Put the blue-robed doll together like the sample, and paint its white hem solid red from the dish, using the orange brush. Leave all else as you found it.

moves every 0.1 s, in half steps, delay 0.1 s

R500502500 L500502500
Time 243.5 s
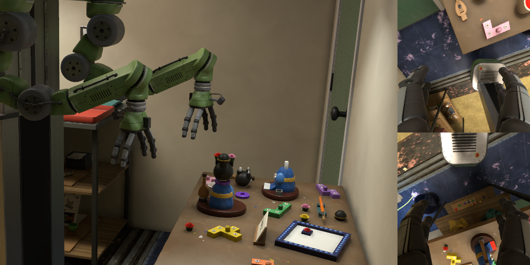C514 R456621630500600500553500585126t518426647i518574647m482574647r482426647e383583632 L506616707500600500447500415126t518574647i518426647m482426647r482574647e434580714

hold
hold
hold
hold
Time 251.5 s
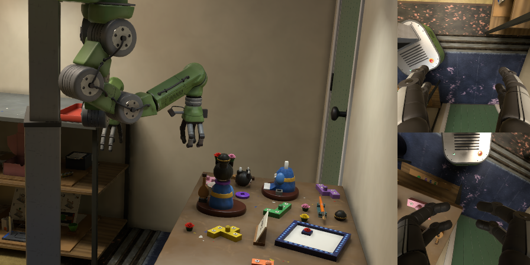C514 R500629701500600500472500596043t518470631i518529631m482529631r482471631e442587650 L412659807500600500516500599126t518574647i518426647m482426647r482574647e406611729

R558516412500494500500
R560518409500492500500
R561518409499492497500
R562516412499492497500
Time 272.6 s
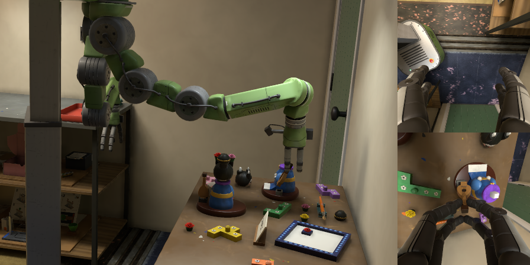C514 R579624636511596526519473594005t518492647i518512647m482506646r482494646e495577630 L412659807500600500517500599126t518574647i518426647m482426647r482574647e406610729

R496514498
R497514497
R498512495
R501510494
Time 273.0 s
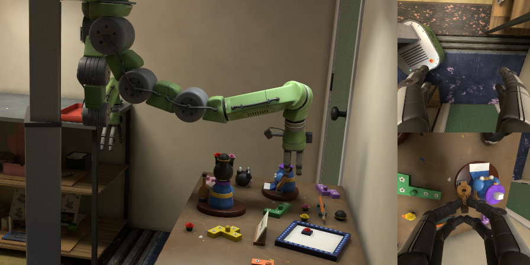C514 R579626636511596524521474594005t518492647i518512647m482506646r482494646e495578631 L412659807500600500517500599126t518574647i518426647m482426647r482574647e406610729

R502508492
R502506490
R501504489
R499502493498500499500
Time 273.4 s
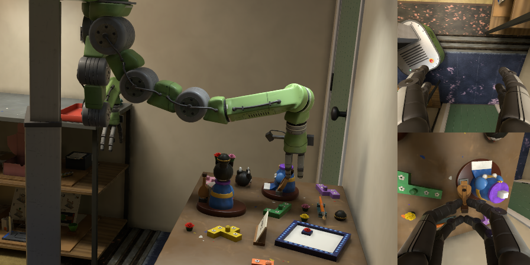C514 R580628635511596525521474594005t518492647i518512647m482506646r482494646e496578630 L412659807500600500517500599126t518574647i518426647m482426647r482574647e406610729

R492498503491502491500
R484496510482504483500
R480496515479506479500
R480496515477506478500
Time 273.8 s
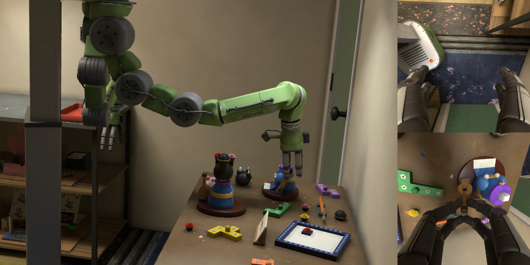C514 R578627636519597515521481596005t518491647i518512647m482506646r482494646e491582633 L412659807500600500516500599126t518574647i518426647m482426647r482574647e406610729

R479500517474504479500
R479502517474502479500
R482506516477502478500
R483508514481500480500
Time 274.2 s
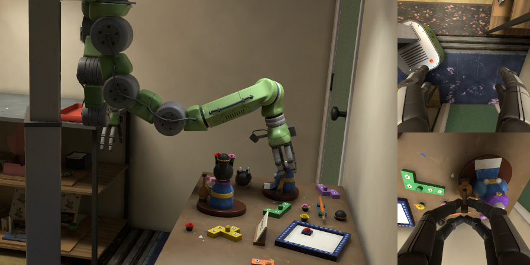C514 R575627639535594497522495598005t518491647i518512647m482506646r482494646e479592640 L412659807500600500517500599126t518574647i518426647m482426647r482574647e406610729

R486508511484500486500
R490506507491500491500
hold
hold
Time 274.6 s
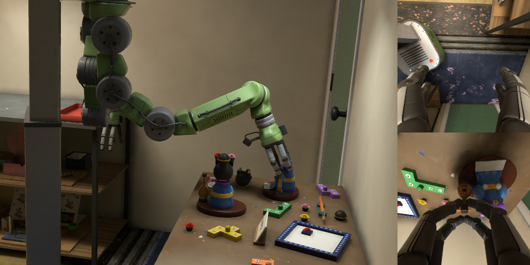C514 R573627642544589488522503598005t518492647i518512647m482506646r482494646e471597643 L412659807500600500517500599126t518574647i518426647m482426647r482574647e406610729

R497504497
R497504497500500500500
Rt500505498i500493498m500495498r500505498
Rt500502499i500498499m500498499r500502499
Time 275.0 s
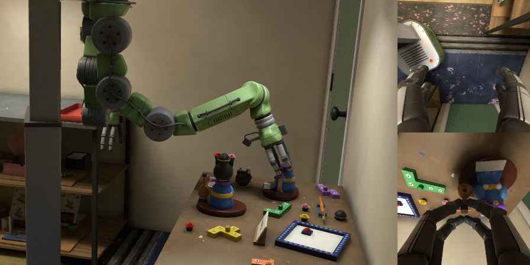C514 R573627642544589488521503598005t518492647i518512647m482506646r482494646e471597643 L412659807500600500517500599126t518574647i518426647m482426647r482574647e406610729

Rt500499500i500501500m500501500r500499500
R496502498t500499500i500501500m500501500r500499500
Rt500498500i500502500m500502500r500498500
R499498497t500498500i500502500m500503500r500498500
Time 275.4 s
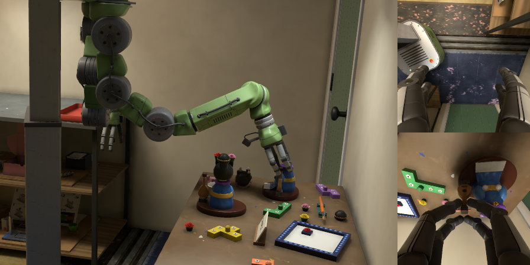C514 R572627642544589488521503598008t518490647i518514647m482507646r482492646e471597643 L412659807500600500517500599126t518574647i518426647m482426647r482574647e406610729

R497494497t500494500i500505500m500507500r500494500
R492476498i500504500m500507501r500493501
R487460500i500501500m500506501
R484456506501506503500
